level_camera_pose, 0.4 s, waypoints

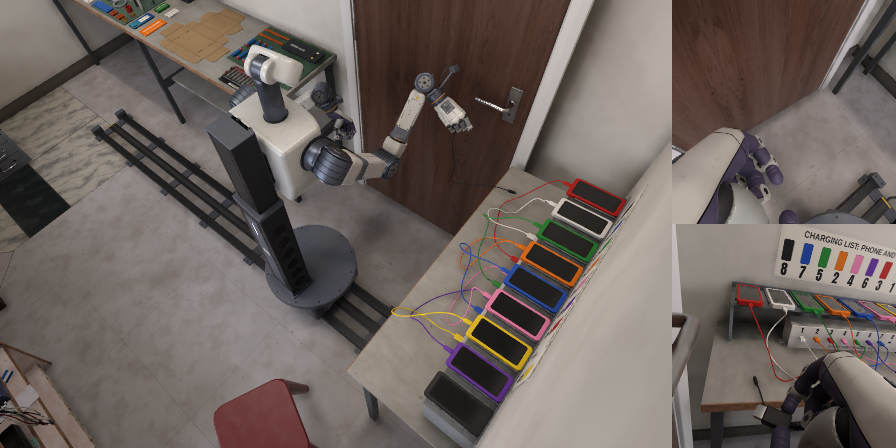R 351 1140 1120, 49 87 -1, 35 -20 -91, 4, tips 18 33 106, 18 60 108, 6 44 65, -10 43 57, -21 41 52. L -99 1322 1272, -6 74 -67, -76 -46 -45, 14, tips 17 -26 106, 17 -67 108, 7 -43 74, -10 -40 66, -21 -39 60. Base. Camera 2104, -9 84 54, 99 10 0
R588785530549587499535480409004t500500500i500500500m500500500r500500500l500500500 L475830568494574433424454455014t500500500i500500500m500500500r500500500l500500500 B500500500

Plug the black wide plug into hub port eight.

R595764521554583487534465413001t499501500i501495497 L475830568494574433424454455015t500501501l501500499
